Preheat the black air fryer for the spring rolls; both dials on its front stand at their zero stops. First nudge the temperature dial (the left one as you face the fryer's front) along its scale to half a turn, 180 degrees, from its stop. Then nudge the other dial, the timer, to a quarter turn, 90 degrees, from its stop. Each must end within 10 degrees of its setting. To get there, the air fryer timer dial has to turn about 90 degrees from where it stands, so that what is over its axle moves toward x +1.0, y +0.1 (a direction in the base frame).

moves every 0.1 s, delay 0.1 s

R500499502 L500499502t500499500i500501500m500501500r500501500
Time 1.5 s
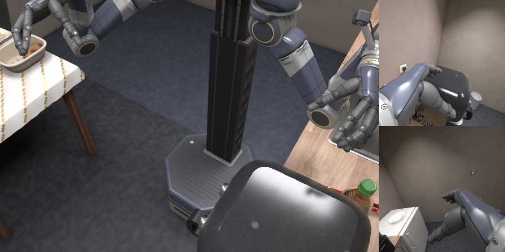C550 R423607403531558425422470445096t515488623i521606624m504606625r487607622l472604602e409658482 L565621355424559473489529595096t515512623i521394624m504394625r487393622l472396602e599675413

L493497501499498499500t500491501i500509501m500509500r500509500l500507504
L482492499497496497500t500489501i500513501m500512500r500512500l500509505
L467488497495493495500t500485501i500514501m500512500r500512500l501509504
L454485496493490493500t500487500i500512500m500512500r500512500l501510504
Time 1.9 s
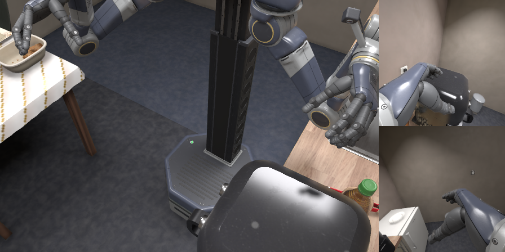C550 R423607403531558425422470445096t515488623i521606624m504606625r487607622l472604602e409658482 L558619353428561466484533593080t515501624i521407625m504405625r487404622l472404607e598673409

L446486496491488491500t500487500i500512500m500512500r500512500l500508503
L444488496490486490500t500489500i500510500m500512500r500512500l500510502
L444493497489485488500t500494500i500505500m500505500r500505500l500506501e485468460
L444498498488484487500t500496500i500503500m500505500r500505500l500504500e477463457
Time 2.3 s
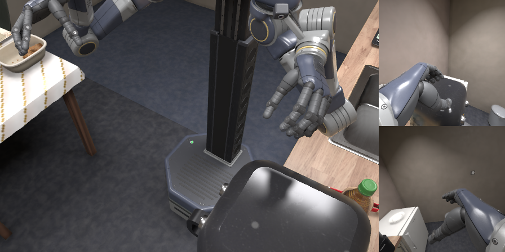C550 R423607403531558425422470445096t515488623i521606624m504606625r487607622l472604602e409658482 L537614351444564447474547584055t515488624i521419626m504418625r488417622l472414610e595666399

L446505499487483486500t500496500i500503500m500501500l500503499e466463457
L448512500486483484500t501484498i500510499m500505499e458465461
L456517501487484485500t500496500i500503500m500502500e456473471
L468517502490486488500t500503500i500498500m500501500e453503486
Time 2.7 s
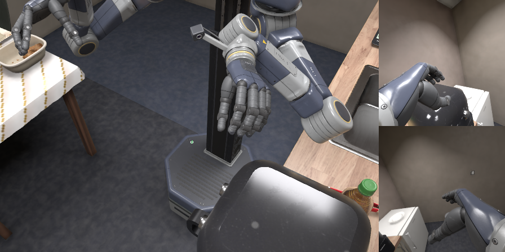C550 R423607403531558425422470445096t515488623i521606624m504606625r487607622l472604602e409658482 L514618350474560424468569565040t516478624i521426625m504421625r488420622l473419609e581650381

L478518503492489489500e452535504
L482520503493489489500e460540511
L482525502493487487500e467534514
L480536502491483483500e469537521
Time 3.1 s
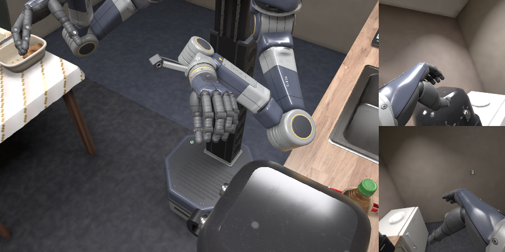C550 R423607404531558425422470445096t515488623i521606624m504606625r487607622l472604602e409658482 L504628350503551414471583548048t515485624i521421625m504421625r488420622l473419609e558661381

L481547502489480480500e473541529
L486551503489478479500e480539532
L495550502490477479500e484534533
L503546499491476479500e486530534
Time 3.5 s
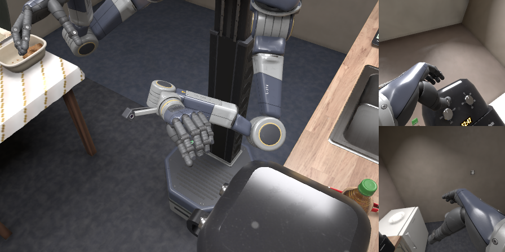C550 R422607404531558425422470445096t515488623i521606624m504606625r487607622l472604602e409658482 L499649351545530416487596527049t515485624i521421625m504421625r488420622l473419609e548678395

L509539496492476481500e486524532
L512529494493478484500e487517525
L512518493495482488500e488510518
L511509493496487492500e490505511
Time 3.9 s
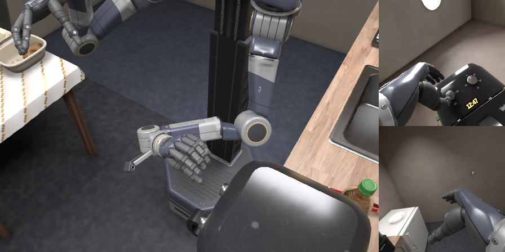C550 R423607404531558425422470445096t515488623i521606624m504606625r487607622l472604602e409658482 L504662349575506434505599515049t515485624i521421625m504421625r488420622l473419609e543686407

L509504495498491495500e493502506
L505501498e496501502
L502499500500499499500e498500500
hold
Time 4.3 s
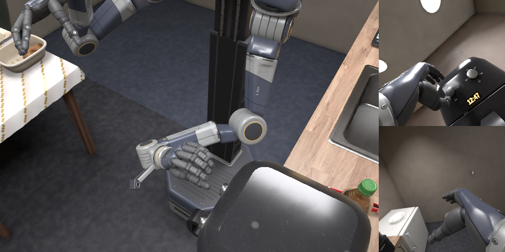C550 R423607404531558425422470445096t515488623i521606624m504606625r487607622l472604602e409658482 L506663348580501440509599513049t515485624i521421625m504421625r488420622l473419609e542687409

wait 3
L502499501
hold
hold
L506499499t500498500i500503500m500502500r500503500l500504500
